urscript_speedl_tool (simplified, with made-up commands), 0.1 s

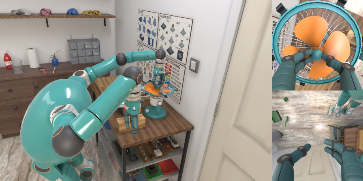R -1 490 631, 1 100 0, -29 1 96, 36, tips 0 -27 145, 12 26 147, -12 26 146. L 175 581 1264, -1 100 0, -77 0 -64, 21, tips 0 18 143, 12 -20 146, -12 -20 146. Base. Camera 821, 1 44 90, 100 -3 0

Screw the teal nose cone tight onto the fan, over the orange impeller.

right: speedl(in_tool([0.000, 0.000, 0.000, 0.00, 0.00, 0.00]), a=5)
right: rq_move(183)
right: set_thumb([0.000, 0.000, 0.000])
right: set_index([0.000, 0.000, 0.000])
right: set_middle([0.000, 0.000, 0.000])
left: speedl(in_tool([0.000, 0.000, 0.000, 0.00, 0.00, -0.09]), a=5)
left: rq_move(240)
left: set_thumb([0.000, 0.120, 0.040])
left: set_index([0.000, -0.090, 0.030])
left: set_middle([0.000, -0.100, 0.030])
set_base([0.000, 0.000, 0.00])
